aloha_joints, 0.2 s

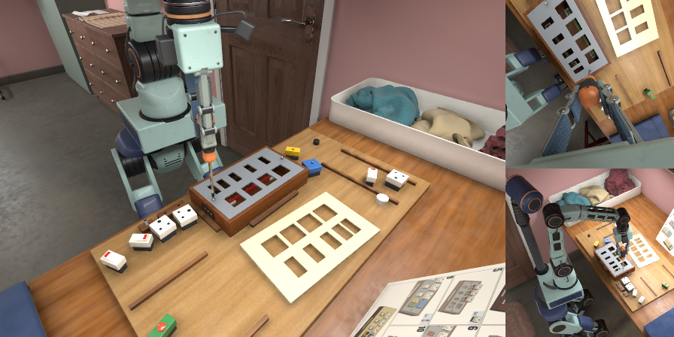R joints -1 -1 -7 116 0 65 -87, 385 -42 1020, 0 0 -100, 99 -16 0, 30. Torso joints 282. Base. Camera 802 -225 1278, -65 45 -61, 58 82 -1
[-0.012, -0.019, -0.127, 2.027, -0.004, 1.139, -1.525, 0.22, 0.282, 0.000, 0.000, 0.000]

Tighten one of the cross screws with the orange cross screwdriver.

[-0.016, -0.024, -0.133, 2.032, -0.001, 1.130, -2.014, 0.15, 0.282, 0.000, 0.000, 0.000]
